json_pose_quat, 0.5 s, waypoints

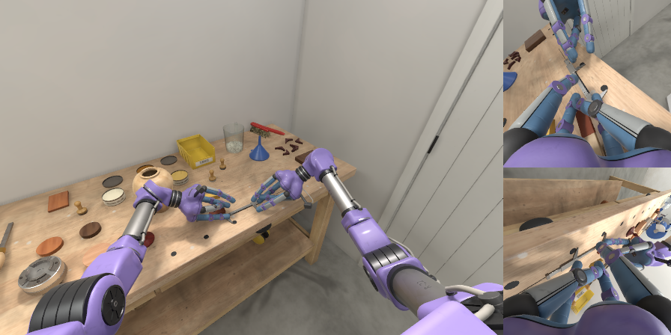R 656 -340 48, 18 74 -65, 47 51 72, 0, tips 0 28 160, 32 5 190, -1 36 190, -33 4 190. L 687 -197 52, -15 -87 -46, -95 1 30, 0, tips 0 -27 161, 32 -5 189, -1 -35 190, -32 -5 190. Camera 99 -36 667, 75 -34 -57, -41 -91 0
{"right": {"position": [0.656, -0.340, 0.048], "rotation": [0.023, -0.258, -0.870, -0.419], "gripper": 0.000, "thumb": [0.000, 0.028, 0.160], "index": [0.032, 0.005, 0.190], "middle": [-0.001, 0.036, 0.190], "ring": [-0.033, 0.004, 0.190]}, "left": {"position": [0.687, -0.197, 0.052], "rotation": [0.447, 0.655, -0.551, 0.261], "gripper": 0.000, "thumb": [0.000, -0.027, 0.161], "index": [0.032, -0.005, 0.189], "middle": [-0.001, -0.035, 0.190], "ring": [-0.032, -0.005, 0.190]}}

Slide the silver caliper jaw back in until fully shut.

{"right": {"position": [0.655, -0.329, 0.023], "rotation": [0.025, -0.260, -0.869, -0.420], "thumb": [0.000, 0.029, 0.159], "middle": [-0.001, 0.034, 0.189], "ring": [-0.032, 0.003, 0.190]}, "left": {"position": [0.686, -0.194, 0.046], "rotation": [0.442, 0.658, -0.552, 0.258], "thumb": [0.000, -0.029, 0.160], "index": [0.032, -0.006, 0.189], "middle": [-0.001, -0.032, 0.189], "ring": [-0.064, -0.011, 0.191]}}
